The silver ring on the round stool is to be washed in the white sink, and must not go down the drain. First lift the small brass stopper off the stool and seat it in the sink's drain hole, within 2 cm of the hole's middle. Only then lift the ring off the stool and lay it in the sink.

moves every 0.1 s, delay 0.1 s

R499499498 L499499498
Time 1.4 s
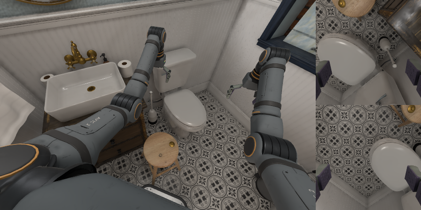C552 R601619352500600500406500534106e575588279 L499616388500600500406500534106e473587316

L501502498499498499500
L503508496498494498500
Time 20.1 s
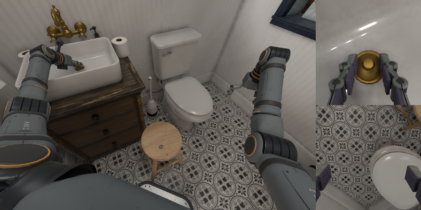C552 R601619352500600500406500534106e575587279 L376616422502571571600500497036e403579305

hold
L500497497500500500532
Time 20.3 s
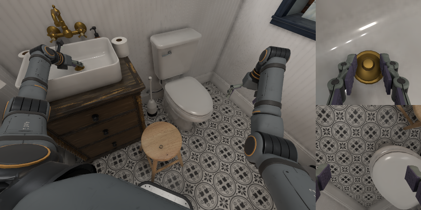C552 R601619352500600500406500534106e575587279 L376615422502571571600500497036e403579305

L498493492499501499500
L497487485498503498529
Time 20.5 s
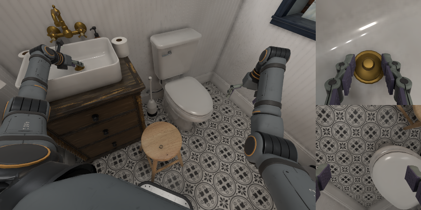C552 R601619352500600500406500534106e575587279 L375615421502571571600500497046e403579305

L500480470494509496500
L506473458490517493500
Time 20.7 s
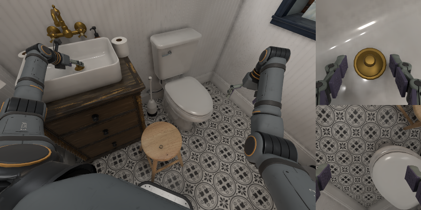C552 R601619352500600500406500534106e575587279 L375613419504572570600499495070e401578303

L515466451489525490500
L524460451491530488500
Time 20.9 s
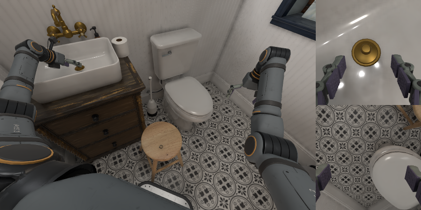C552 R601619352500600500406500534106e575587279 L376609412514575564599494485070e397576299

L534455457494530488500
L541452463496529490500
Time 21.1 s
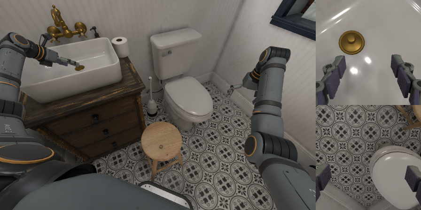C552 R601618352500600500406500534106e576587279 L380602404530577557594486469070e393571297

L548452469497526493500
L552454472497524497500
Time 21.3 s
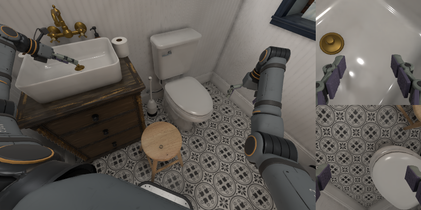C552 R602619352500600500406500534106e576587279 L387594399543576549587481455070e391568296

L556459474497520500500
L559464474497518503500
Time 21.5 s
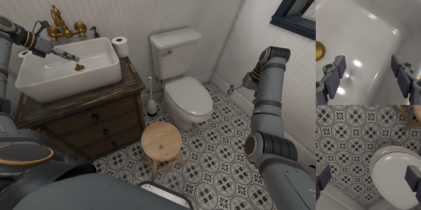C552 R601619352500600500406500534106e576587279 L396587394550576542580479443070e391566296

L562471474497516505500
L564479473497514506500
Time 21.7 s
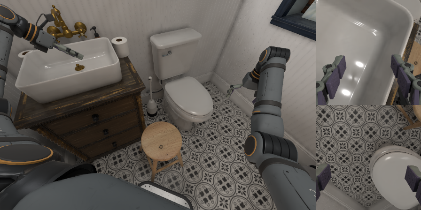C552 R601619352500600500406500534106e575587279 L406581390551578535574480436070e390565295

L564489472497513506500
L564498470497513507500
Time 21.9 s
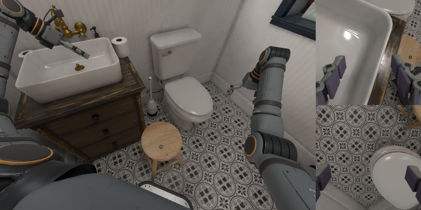C552 R601619352500600500406500534106e575587279 L417577386551581530570482431070e390565295

L563508468497513506500
L561517467498513506500
